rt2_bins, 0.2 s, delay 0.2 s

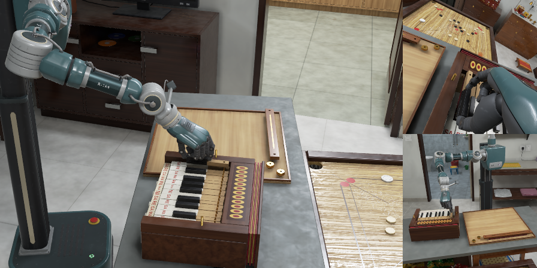R 479 -531 143, 9 18 -98, 93 -38 2, 34, tips 15 13 124, 22 81 126, 6 43 74, -10 40 66, -21 39 60. Base. Camera 310 -1855 960, 12 86 -49, 99 -12 2

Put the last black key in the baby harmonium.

0 128 128 126 128 128 128 206 128 128 128 128 128 128 128 128 128 128 128 128 128 128 128 128 128 128
